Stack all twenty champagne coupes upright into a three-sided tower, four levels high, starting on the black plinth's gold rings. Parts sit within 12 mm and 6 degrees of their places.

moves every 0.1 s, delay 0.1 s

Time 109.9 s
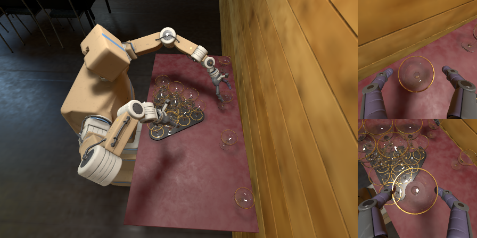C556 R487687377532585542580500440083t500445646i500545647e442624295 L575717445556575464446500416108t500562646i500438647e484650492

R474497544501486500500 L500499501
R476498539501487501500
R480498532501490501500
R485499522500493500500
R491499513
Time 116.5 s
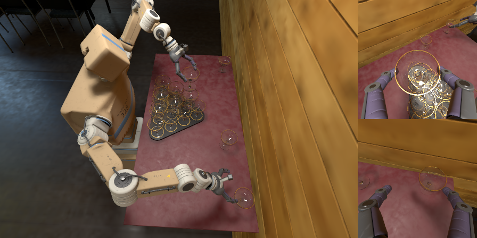C556 R561712300573568507509500400112t500435646i500564647e454653286 L512660428557574463446500416083t500550646i500451647e451612505

R529510480500510496500 L474501492e502500497
R522508486499508497500 L480500494
R514504493499505497500 L486499497
R507501499 L492499499
R503499501500501499500 L496499500
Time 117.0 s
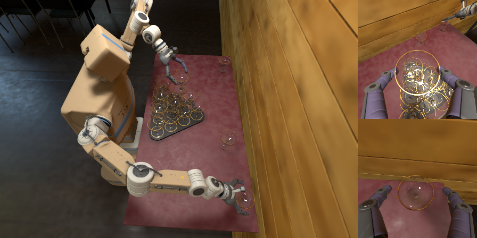C556 R573718290576565496495500400112t500435646i500564647e464660295 L501661425557574464446500416083t500550646i500451647e450611504

hold
hold
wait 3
R498497502 L499499502
hold
hold
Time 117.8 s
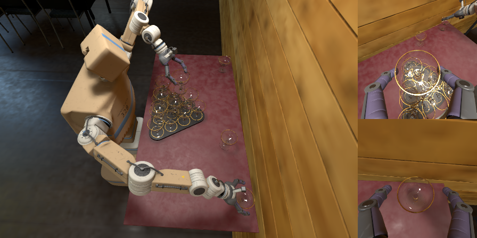C556 R574718290576564496495500400112t500435646i500564647e465660296 L501661425556574464446500416083t500550646i500451647e450611504

hold
R499504502t500505501i500496500 L499502501
R500511503 L499506500
R500514502500500499500i500496500 L499508500
R499513501t500502500i500496500 L499509501
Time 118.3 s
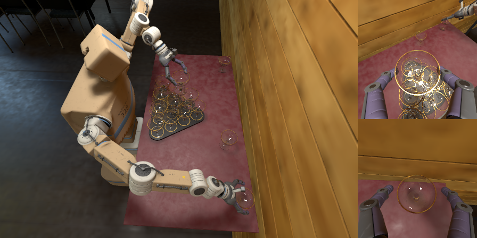C556 R575721291576564496495500400104t500440646i500561647e466662297 L501663425557574463446500416083t500550646i500451647e451612504

R498509501i500496500 L498507501
R498506501t500497500i500496500 L498506501
R498502501i500496500 L499504501
Ri500495500 L499503501
Ri500495500
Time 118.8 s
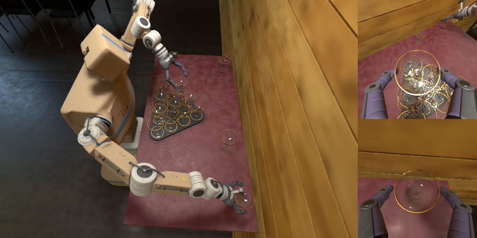C556 R575726291577564496495500400100t500438647i500555647e466665296 L501668425556574463446500416083t500550646i500451647e453613504

Ri500495500 L499500501
Ri500495500
Ri500495500
Ri500495500
Ri500495500
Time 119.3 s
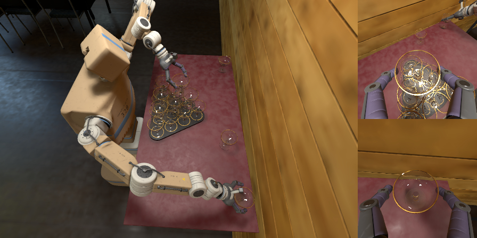C556 R575726290577564496495500400094t500437647i500549647e466665296 L501668424556574463446500416083t500550646i500451647e453613503

Ri500495500
Ri500495500
Ri500495500
Ri500495500 Lt500487500
Rt500509500i500495500 L498499501t500494500i500510500
R499497501t500515500i500489499 Lt500501500i500499500
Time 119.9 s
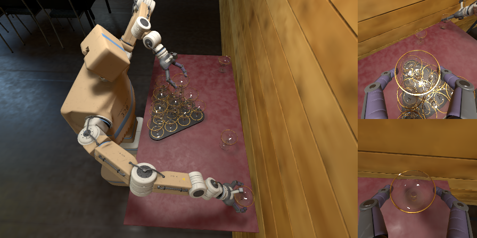C556 R575726290577564496495500400089t500437646i500543647e466665296 L501668424556574463446500416083t500550646i500451647e453613504

Rt500518500i500481497 Lt500502500i500498500
Ri500478497 Lt500504500i500496500
R498497501t500513501 Lt500512500i500489500
Ri500479497 L499499502t500510500i500489500
L499497502i500493500
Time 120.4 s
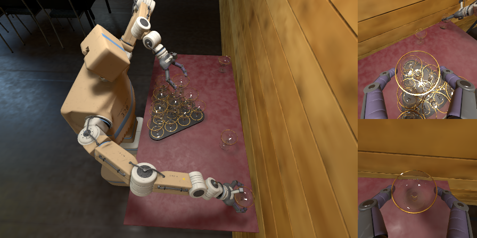C556 R575725291577564496495500400084t500443646i500544647e466665296 L501668424556574463446500416095t500557646i500445647e453613504

L498493503
Ri500478497 L498486506
L500480510500499500500
R498494502 L505477517500497500500
R498490502 L510476525500495500500
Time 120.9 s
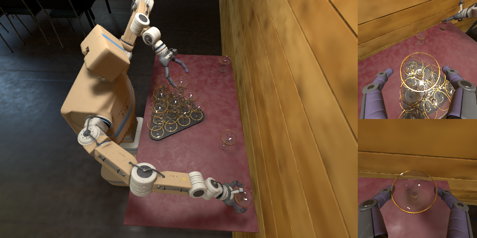C556 R575725290577564496495500400085t500443646i500544647e466665296 L501663427557574464446500416108t500563646i500438647e451612505

R496482504500499500500 L516481532500493499500
R492473507500497500500 L521489536500492499500e495505514
R486466513500495500500 L524499537500493499500e499508515
R480461521500492500500 L526506537499493499500
R474461528500490501500 L525512535499493498500
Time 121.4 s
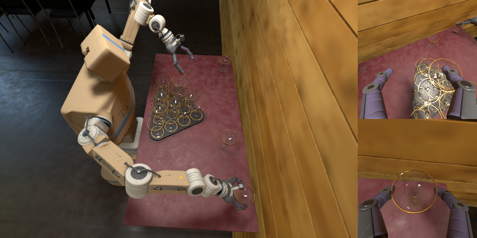C556 R572715293577564499499500400085t500443646i500544647e462658293 L511656443561574470456500410108t500563646i500438647e447614513

R470463532500488501500 L525516535500493498500
R468467535500487500500 L525518533500493498500
R468471537501487500500 L524519532500493499500
R468473538501487501500 L524520532500493499500
R467474539500487501500 L525520532500494498500
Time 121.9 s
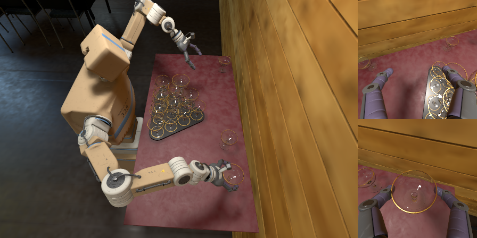C556 R557697311576564515520499402085t500443646i500544647e450648285 L526665461565572477468500405108t500563646i500438647e451623522

R466476541500487501500 L525521532500494498500
R466478541501487501500 L524521531500494498500
R467478540501487501500e491488500 L524521530499494498500e505515508
R467479540500487501500 L524521530499495498500
R467480541500487500500 L523520531500495498500
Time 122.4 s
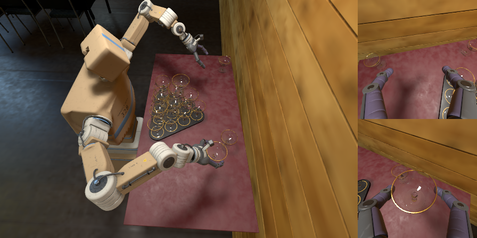C556 R539685332570564532542500409085t500443646i500544647e442642282 L540677478569571485479500402108t500563646i500438647e454632528

R467481542500487500500 L523521530500494498500
R466480542501487501500 L524522531500494498500
R467481541501488501500 L524520530500495498500
R466480542500488500500 L524521531500495498500
R467481541500488500500e501484510 L524520530500495498500
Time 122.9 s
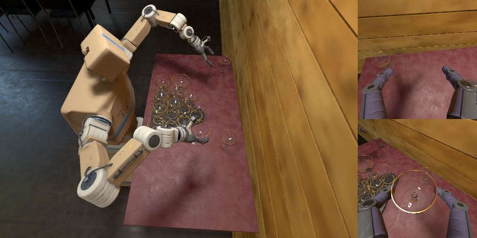C556 R522675355561564547561500421085t500443646i500544647e439637283 L554690495572569491488500401108t500563646i500438647e457641531

R467481542500487501500e502483512 L524521531500494498500
R467482542500488501500e504485513 L524520530500494498500
R468484541501489501500e505486514 L523520530500495498500
R467484542501488500500e505485516 L523521530500495498500
R467486542500488500500 L523520530500495497500
